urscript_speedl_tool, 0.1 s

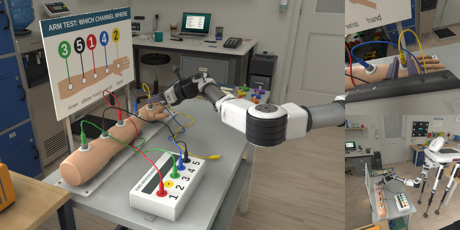R -79 431 1068, -83 40 38, 41 -1 91, 22. Base. Camera 540, 0 42 91, 100 0 0

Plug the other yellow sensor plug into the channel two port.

speedl(in_tool([0.007, -0.002, -0.099, 0.09, -0.11, 0.00]), a=5)
rq_move(205)
set_base([0.000, 0.000, 0.00])
